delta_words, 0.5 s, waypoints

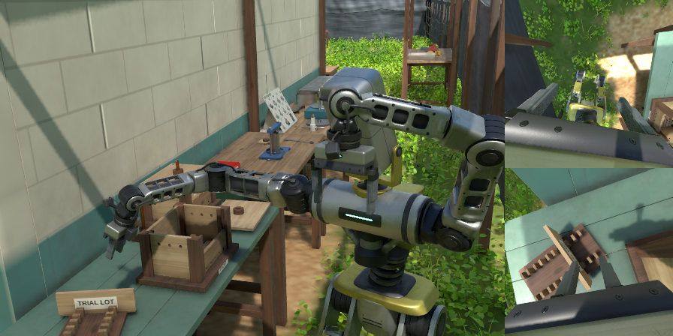R -460 709 1438, -39 90 17, 39 0 92, 38. L 170 396 987, 0 100 0, -79 0 61, 110. Base. Camera 906, -1 30 95, 100 5 0

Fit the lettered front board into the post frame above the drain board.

R left 61 down 66 near 53 ccw 22 L right 0 tipaway 0 B500500500
